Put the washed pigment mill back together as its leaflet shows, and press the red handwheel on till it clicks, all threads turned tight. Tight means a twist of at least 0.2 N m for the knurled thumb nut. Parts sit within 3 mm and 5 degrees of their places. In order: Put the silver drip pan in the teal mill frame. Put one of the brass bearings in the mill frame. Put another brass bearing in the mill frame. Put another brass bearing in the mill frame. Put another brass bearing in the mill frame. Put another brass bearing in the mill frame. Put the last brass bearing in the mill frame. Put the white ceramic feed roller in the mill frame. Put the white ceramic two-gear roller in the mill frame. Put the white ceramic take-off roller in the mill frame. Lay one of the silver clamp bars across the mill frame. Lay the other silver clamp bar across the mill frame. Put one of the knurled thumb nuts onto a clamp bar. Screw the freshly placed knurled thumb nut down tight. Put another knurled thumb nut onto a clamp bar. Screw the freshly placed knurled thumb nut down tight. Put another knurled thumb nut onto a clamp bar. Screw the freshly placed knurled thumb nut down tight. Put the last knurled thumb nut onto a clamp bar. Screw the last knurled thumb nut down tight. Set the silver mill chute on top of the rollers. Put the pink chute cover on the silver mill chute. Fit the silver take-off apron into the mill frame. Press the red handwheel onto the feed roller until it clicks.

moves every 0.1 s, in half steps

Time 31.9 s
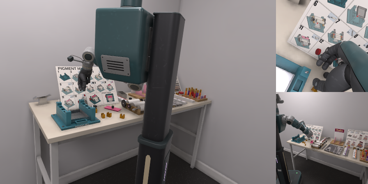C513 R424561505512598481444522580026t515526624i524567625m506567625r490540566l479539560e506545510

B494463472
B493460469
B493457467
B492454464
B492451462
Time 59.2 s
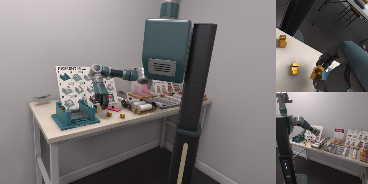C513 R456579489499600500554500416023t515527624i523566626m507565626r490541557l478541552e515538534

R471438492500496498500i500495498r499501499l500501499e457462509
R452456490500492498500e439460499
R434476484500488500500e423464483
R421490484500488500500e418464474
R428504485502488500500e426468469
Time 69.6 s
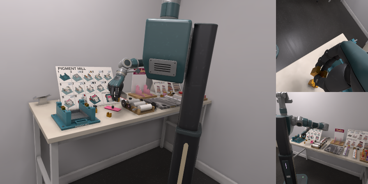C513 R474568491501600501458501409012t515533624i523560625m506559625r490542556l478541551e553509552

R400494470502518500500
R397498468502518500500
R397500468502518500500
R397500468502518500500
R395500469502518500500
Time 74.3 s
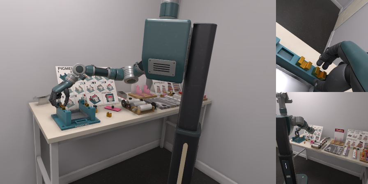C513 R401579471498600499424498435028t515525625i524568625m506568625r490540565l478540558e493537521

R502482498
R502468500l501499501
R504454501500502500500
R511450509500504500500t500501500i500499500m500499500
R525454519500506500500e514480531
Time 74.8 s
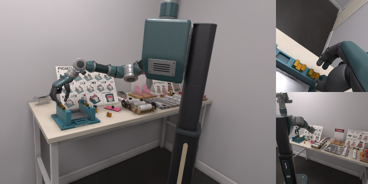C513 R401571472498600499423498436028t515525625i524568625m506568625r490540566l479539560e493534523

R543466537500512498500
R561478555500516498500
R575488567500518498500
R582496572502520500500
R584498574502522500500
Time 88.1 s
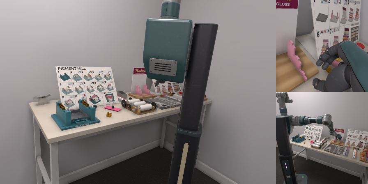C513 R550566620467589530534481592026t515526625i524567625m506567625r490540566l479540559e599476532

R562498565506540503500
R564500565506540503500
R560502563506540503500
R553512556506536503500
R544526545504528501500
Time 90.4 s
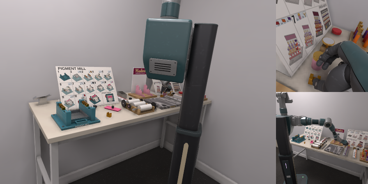C513 R569588640481587546570479569026t515526625i524567625m506567625r490540566l479540559e576489548

R500510496500500500500
R501500496
hold
hold
R500500496498500500500
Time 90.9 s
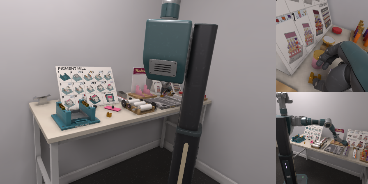C513 R569588640480587546570479569026t515526625i524567625m506567625r490540566l479540559e575490549

hold
hold
R500498498
hold
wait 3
R498498496
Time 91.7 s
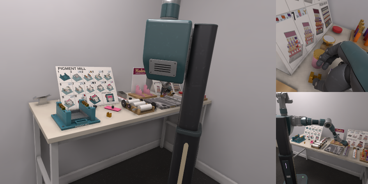C513 R569589640480587545570480569026t515526625i524567625m506567625r490540566l479540559e575490549

R498500496
hold
hold
R500496496
hold
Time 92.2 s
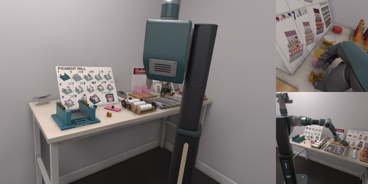C513 R568589640480587545570480569026t515526625i524567625m506567625r490540566l479540559e574490549

hold
R494498499500498500500 B500500498
R486498502 B501501496
R478496505500496500500 B501503492
R473496507500494500500 B502504489
R465496508500494500500 B502505485
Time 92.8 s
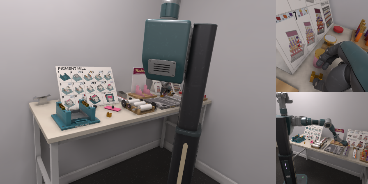C513 R568589640480587545569480570026t515526625i524567625m506567625r490540566l479540559e574491549

R459496509500494500500 B503506483
R453498514500492500500 B503507481
R451498514500492500500 B504507479
R445498515500492500500e452508520 B504508478
R444496517500492500500e450508518 B504508477
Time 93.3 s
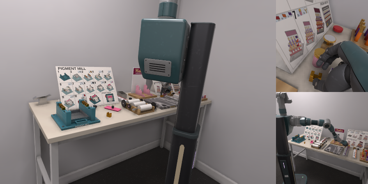C513 R569590640480587545569480569026t515526625i524567625m506567625r490540566l479540559e573492546

R442494517500490500500e452508518 B503508477
R444496517500490500500 B504508476
R447498515500492500500 B504508477
R449498514500492500500 B504507478
R451498512500492500500 B503507480
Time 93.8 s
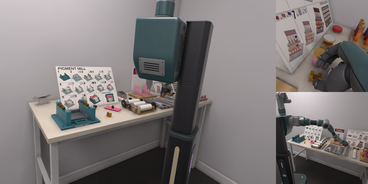C513 R569589640480587545570481569026t515526625i524567625m506567625r490540566l479540559e570494544

R459496511500492500500 B503506482
R465496508 B502505485
R473496507502496500500 B502504488
R478498505 B501503491
R488496501500498500500 B501502494
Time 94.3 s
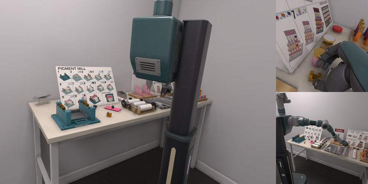C513 R569590640481587545570480569026t515526625i524567625m506567625r490540566l479540559e569495542

R494496499
hold
hold
hold
hold
R500506498502498502500
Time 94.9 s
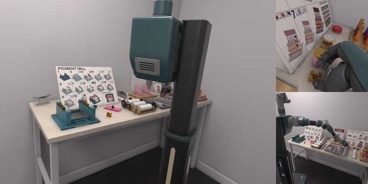C513 R569590640480587545570480569026t515526625i524567625m506567625r490540566l479540559e569495542

R502520500500496502500
R500526502
R500522502496498500500
R498520502496498502500
R498518502494498503500e480538499
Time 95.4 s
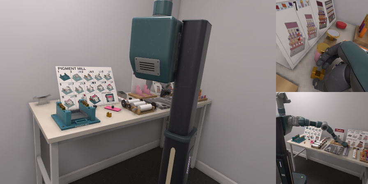C513 R569596642478588543568483571026t515526625i524567625m506567625r490540566l479540559e563501543

R498510500e486528498
hold
Rt499504500i500495500m500495500
Rt499504500
Rt499504500i500494500m500495500
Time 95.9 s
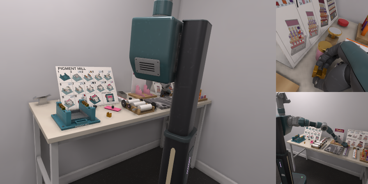C513 R569597642477588541568485572021t516529624i524565626m506565625r490540566l479540559e562504543

Rt499503500i500494500m500495500
Rt499503500i500494500m500495500
Rt498499500i500499500m500495500
Rt499503499i499498499m500499499
Rt499508497i499496498m500498498r500501498l500500498
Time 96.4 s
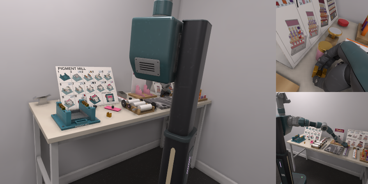C513 R569597642477588541568485571013t517531624i524560626m506559626r490540566l479540559e562504543

Rt499512497i499494498m500497498r500500497
Rm500496498l501500497
Ri499494498r500500497
Ri499493498r500500497l501501498
Rm499495498r500500497l500500498
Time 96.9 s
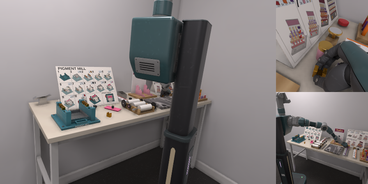C513 R568597642477588541568485572012t517533624i524560626m507560625r490540562l479540556e562504543

hold
Rr500500497l500500498
R503496494502500498500
R505488489504502498500
R504478485506502497500i499494498r499501498l500501498
R504472485506502497500t500507498i499496499m500497499
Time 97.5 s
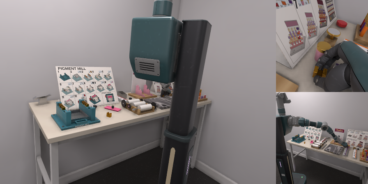C513 R569595641478588543568482571012t515533624i524559625m506560625r490540558l479540553e565501543

R505470489506502499500t501508498e527488493
R503472492r500502499l500501499
R503472494502500500500t501509497
R501472496502500500500t502511497i499495498m500496498
R501468496
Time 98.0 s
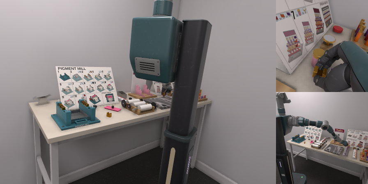C513 R570589640479587546569480570012t516533624i524559626m506560625r490542556l478542551e572496541

R501458496
R501462496
R501478496i499494498
hold
hold
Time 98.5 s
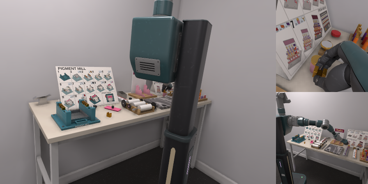C513 R570583640479586546569480569012t516533624i523559625m506560625r490542556l478542551e577493539

hold
R498496480500504500500
R495496462500508500500
R495496442498514500500
R493498426496518500500
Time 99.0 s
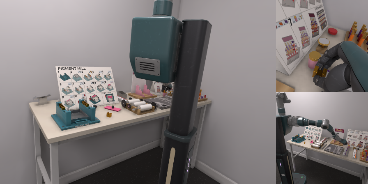C513 R569582636481587546572480567012t516533624i523559625m506560625r490542556l478542551e582492537

R488498417496520502500
R487500413496520502500
R488502419496518502500
R491506431496516502500
R494508450498512502500
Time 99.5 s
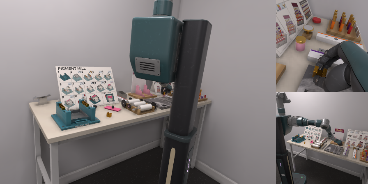C513 R566583614488588546583484554012t516533624i523559625m506560625r490542556l478542551e590489532

R496508468498508502500
R498506482500504500500
hold
hold
hold
hold
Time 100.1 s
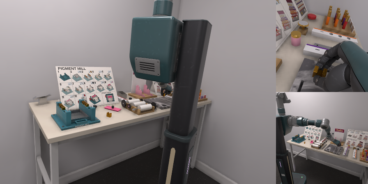C513 R565585610489588546585484550012t516533624i523559625m506560625r490542556l478542551e589489532

R500506500495500505500
R500516504493500509500
R500520502495500507500
R502522498
R500520496
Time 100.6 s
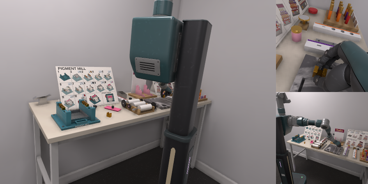C513 R565589611485589543585490551012t516533624i523559625m506560625r490542556l478542551e587490534

R500516498
R500512498
R500510496t501509497i500496499m500497499
Rt500503500i500499500m500499500
Rt500499500i500501500m500501500
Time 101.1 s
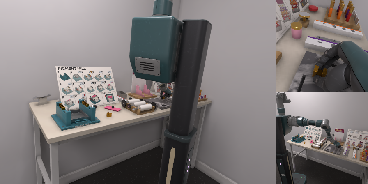C513 R565592611486589543585489551012t516533624i524560626m506560625r490542556l478542551e585491535

Rt500498500m500501500
Rt499497500i500502500m500502500
Rt499497500i500502500m500503500
Rt499493500i500507499m500507500r500499501l500499501
R500502498t498491501i500507500m500509501r500497503l500500503
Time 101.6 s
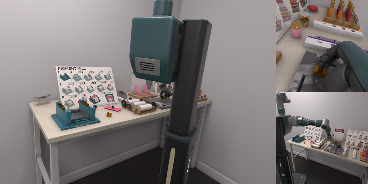C513 R565592611486589543586489551017t517531624i524564626m506563624r490542556l478542551e585491535

Rt498490501i500505500m500509501r500498506l500499504
Rt497489501m500503501l501497504
Rm500499500r500500503l501498505
Rt496489501m500498500r500500502
Rt496490501r500500502
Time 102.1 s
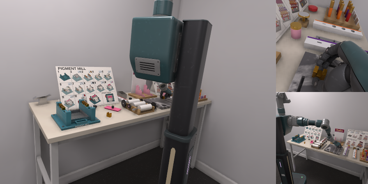C513 R566592611486589543586489551027t517527624i524569626m506569625r490540562l479539558e585491535

Rt495490501r500500502l500500502
Rt495490501r500500502
Rt495490501r500500502
Rt495490501
R498500496
R498492496t494491501
R498482496
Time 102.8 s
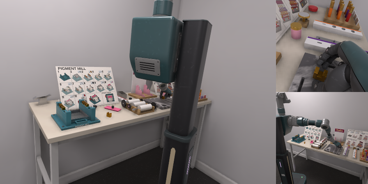C513 R566591611485589543586490551031t515522624i524569626m506569625r490540566l478539560e586491535

R500468496
R500460498496500499500t502506500i500499500m500498500
R500460498490498497500t504509500
R498468500483498494500t504509500
R500480502477498491500t503506499i500497500m500498500
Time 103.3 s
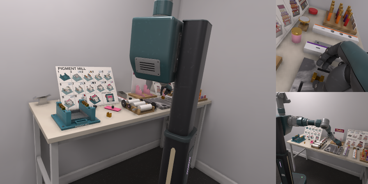C513 R565583611487592536585491552029t514524625i524568626m506567625r490540566l478539560e591488531

R500488502472498489500t501503500i500499500m500501500
R498494502470496488500m500501500
R498496502468496488500i500501500m500501500
R498498502470496488500
R498498500474498489500
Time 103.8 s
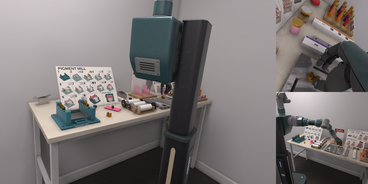C513 R566582611495599513583497556026t515527625i524567626m506568625r490540566l478539560e587489534

R498498498481498492500
R500498498487498496500
hold
hold
R500498496500500500500
hold
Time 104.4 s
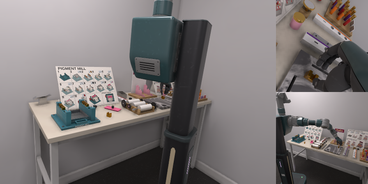C513 R565582611500600500582500558026t515527625i524567626m506568625r490540566l478539560e584490536

hold
R498506496500508498500
R496514497500514498500
R496522497
R500524496500504500500
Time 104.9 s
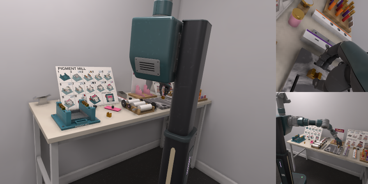C513 R564586611500600500585500553026t515527625i524567626m506568625r490540566l478539560e580491538

R501524496
R501522496
R500518496
R500510498
R502504498
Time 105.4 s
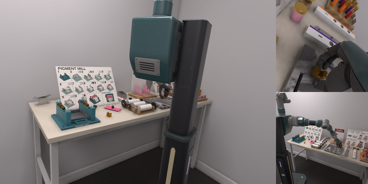C513 R565591611500600500585500552026t515527625i524567626m506568625r490540566l478539560e577493539

hold
hold
R500498496t500504500i500497500m500497500
Rt500507500i500494500m500495500
Rm500495500
Rt500506500i500494500m500495500
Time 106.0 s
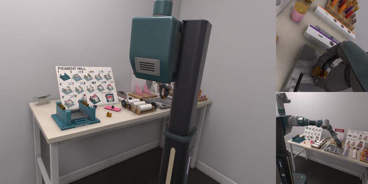C513 R565591611500600500585500552016t515532625i524562626m506563625r490540566l478539560e577493539

Rt500506500i500494500m500495500
Rt500501500i500499500m500495500
Rt501506498i499497499m500498499
Rt501511496i499496498m500497498r500501498l501500498
Rt501515495i499494498m500496497r500500497
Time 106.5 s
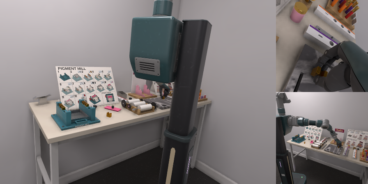C513 R565591611500600500585500552012t515533625i524560626m507561626r490540565l479539559e577493539

Rl501500497
Rt501512496i499493498r500500497
Rr500500497l501500497
Rm499494498r500500497
hold
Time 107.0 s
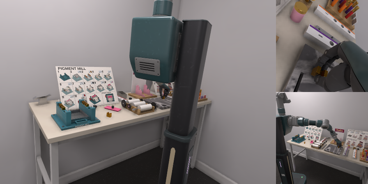C513 R565591611500600500585500552011t515534624i524560626m507561625r490540561l479539555e577493539

Rr500501497l500500498
R501496496
hold
Rr499501498l500501498
hold
hold
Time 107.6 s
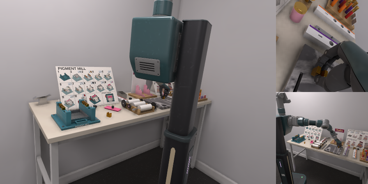C513 R565591611500600500585500552011t515534624i524560626m506561625r490541557l479540552e577493539

R501480496
R501460496t502512497r500502499l500501499
R501436496
R497420494
R490418487500494500500
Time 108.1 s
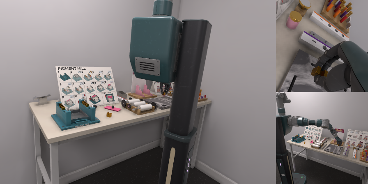C513 R565582610500600500585500552011t515534625i524560626m506561625r490543556l478541551e583490536

R481428478500488500500
R465448464500480500500
R454468451500472500500
R444484440498464502500
R439496433498462502500
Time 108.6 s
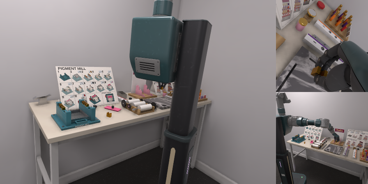C513 R555567601500600500573500569011t515534625i524560626m506561625r490543556l478541551e593487530

R435500431498460500500
R435500431498460500500
R435500431498460502500
R437500429498460502500
R437498429498458500500
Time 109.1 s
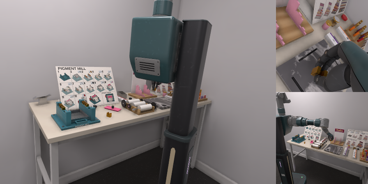C513 R540567585500600500547501588011t515534625i524560626m506561625r490543556l478541551e596486527

R435498431498458500500
R433498432498460502500
R435500431498460502500e495508507
R435500431500460500500
R435498431500460500500
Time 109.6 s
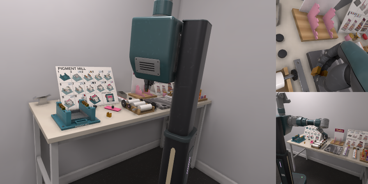C513 R522567566500600499508501600011t515534625i524560626m506561625r490543556l478541551e595486528

R435500431498460500500
R435498431498460500500
R435500431498460500500
R435500430498460500500
R435498430498458500500
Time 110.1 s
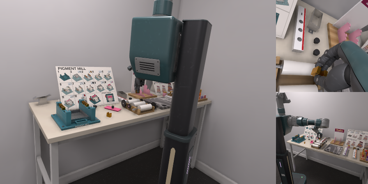C513 R505568549501600498473502596011t515534625i524560626m506561625r490543556l478541551e588488533

R435498431498458502500
R437498431498460502500
R437500431500460500500
R435498430500460500500
R435498431498460500500
